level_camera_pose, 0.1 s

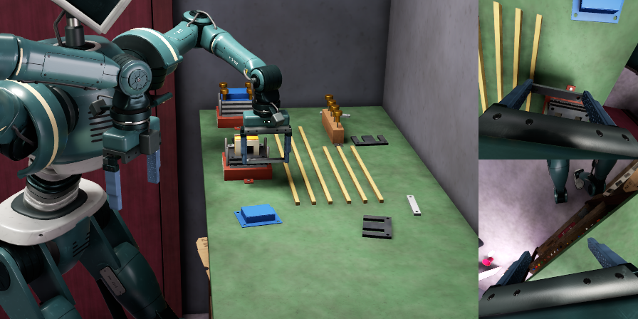R -182 572 1208, 0 100 0, 44 0 90, 110. L 69 748 1760, 1 100 0, -100 1 -8, 96. Base. Camera 1623, 0 39 92, 100 0 0
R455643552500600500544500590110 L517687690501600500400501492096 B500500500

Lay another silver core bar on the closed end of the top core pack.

L509687695500600500400500493083
